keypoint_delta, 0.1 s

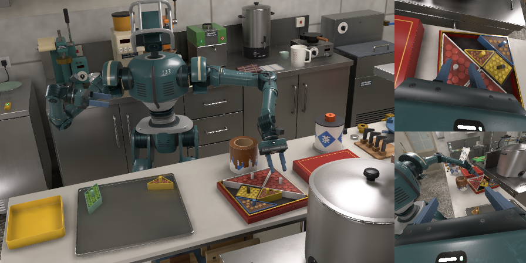R -407 623 1654, 97 24 9, 12 -10 -99, 110. L 278 910 1524, 14 71 -69, -98 1 -19, 40. Base. Camera 1008, -2 43 90, 100 6 0

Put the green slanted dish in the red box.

R500500500 L461479503490500501491500494
